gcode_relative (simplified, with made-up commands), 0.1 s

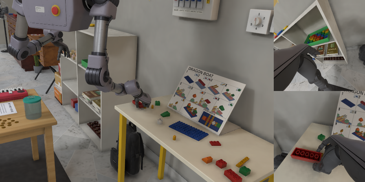R 374 -299 19, 31 29 -90, 71 -71 2, 23, tips 15 20 124, 23 73 125, 5 44 74, -11 40 66, -27 37 60. L 487 386 218, 0 0 -100, -100 0 0, 96, tips 15 12 123, 26 -105 124, 5 -106 125, -16 -106 122, -40 -102 103. Base. Camera -988 -809 647, 87 35 -34, 39 -92 5

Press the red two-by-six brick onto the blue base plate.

T1 G91 G1 X0.0 Y0.0 Z0.0 A0.0 B0.0 C0.0 S20.2
T1 M100 (thumb) 0.0 2.6 0.0
T1 M100 (index) 0.2 -2.6 0.5
